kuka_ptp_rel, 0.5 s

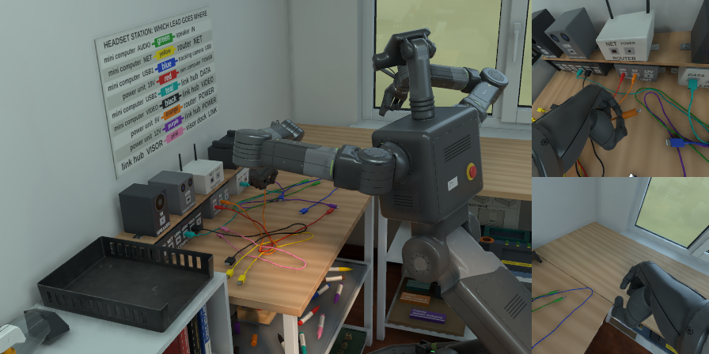R joints 135 81 -97 141 -108 102 -61, 398 -337 268, 35 21 -91, 52 -86 0, 6, tips 17 32 107, 18 62 108, 7 43 74, -10 40 66, -21 39 60. L joints 105 23 -103 97 -116 89 -39, 570 84 100, 17 -27 -95, -51 -84 15, 0, tips 17 -37 106, 19 -52 107, 6 -45 63, -10 -43 56, -22 -42 51. Torso joints 190. Base. Camera -742 1426 907, 64 -66 -38, -73 -68 -6

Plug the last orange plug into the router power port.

R: GRIP(6.5)
L: PTP_REL {A1 -0.99, A2 -3.25, A3 2.45, A4 -8.73, A5 3.97, A6 6.66, A7 13.75}
L: GRIP(0.4)
